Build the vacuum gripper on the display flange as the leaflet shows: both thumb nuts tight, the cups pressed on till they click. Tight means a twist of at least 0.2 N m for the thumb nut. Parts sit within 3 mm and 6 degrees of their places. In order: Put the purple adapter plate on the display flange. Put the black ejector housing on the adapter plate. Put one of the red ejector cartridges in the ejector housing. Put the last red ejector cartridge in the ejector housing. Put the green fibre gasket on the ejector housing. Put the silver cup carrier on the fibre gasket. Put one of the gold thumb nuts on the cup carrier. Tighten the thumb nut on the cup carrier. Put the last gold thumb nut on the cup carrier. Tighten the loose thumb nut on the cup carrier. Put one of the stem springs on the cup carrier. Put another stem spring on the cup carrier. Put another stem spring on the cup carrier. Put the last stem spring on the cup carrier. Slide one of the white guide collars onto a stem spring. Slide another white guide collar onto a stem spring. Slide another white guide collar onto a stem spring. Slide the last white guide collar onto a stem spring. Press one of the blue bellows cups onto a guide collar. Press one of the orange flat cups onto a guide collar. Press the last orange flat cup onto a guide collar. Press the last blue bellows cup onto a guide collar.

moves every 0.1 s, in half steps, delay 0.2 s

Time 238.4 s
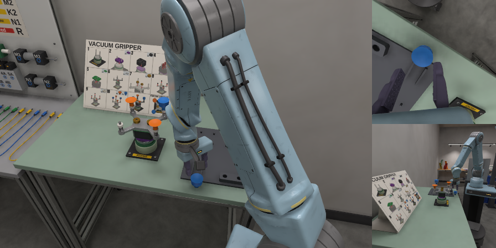C539 R507649369511598482416500445049e508527339

hold
hold
R500506498
R502512498500500498500
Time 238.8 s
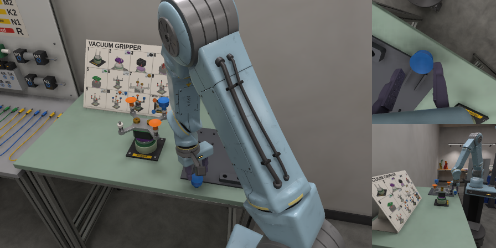C539 R508652369511598482417500445049e507529341

R502522496
R502528496500500500494
R504520498
R504506502
